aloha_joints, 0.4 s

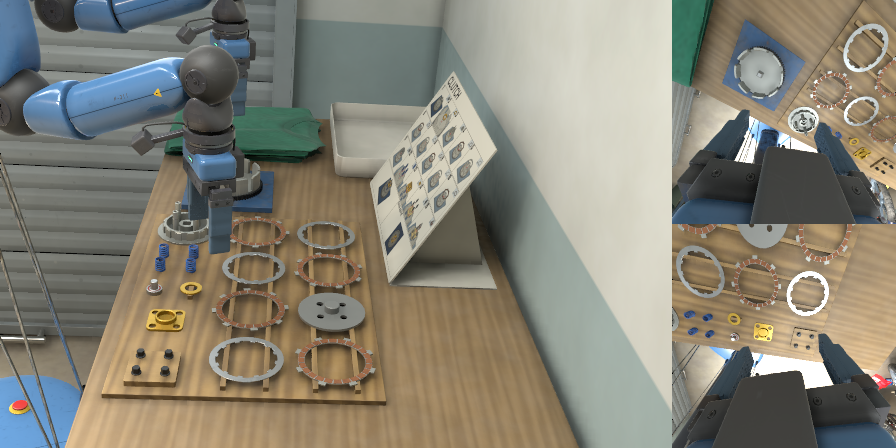R joints 44 4 110 0 -114 -44, 344 -472 205, 0 0 -100, 0 -100 0, 94. L joints -30 24 86 0 -110 30, 509 -34 231, 0 0 -100, 0 -100 0, 94. Torso joints 831. Base. Camera 43 -1518 777, 38 80 -46, 91 -40 7
[-0.524, 0.423, 1.503, -0.001, -1.927, 0.524, 1.00, 0.768, 0.062, 1.928, -0.001, -1.990, -0.772, 1.00, 0.831, 0.000, 0.000, 0.000]

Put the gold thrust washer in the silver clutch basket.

[-0.527, 0.428, 1.492, -0.001, -1.923, 0.526, 1.00, 0.770, 0.067, 1.918, -0.001, -1.986, -0.774, 1.00, 0.831, -0.001, 0.001, 0.000]
